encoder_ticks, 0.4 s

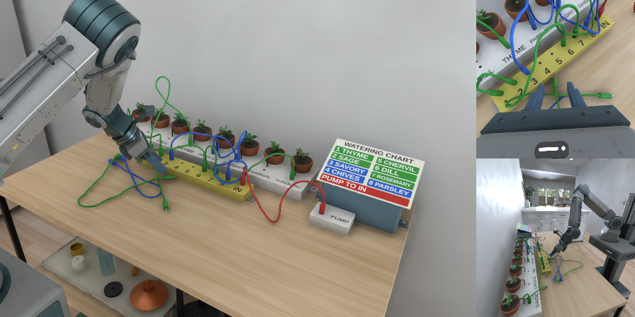R joints 22 51 48 114 -102 57 -53, 612 45 63, 48 -34 -81, -58 -82 0, 46. Torso joints 427. Base. Camera -76 -588 625, 75 42 -51, 51 -86 4
2296,2628,2593,3346,893,2700,1445,46,427,0,0,2048

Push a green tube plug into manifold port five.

2293,2626,2586,3358,857,2691,1448,46,427,0,0,2048
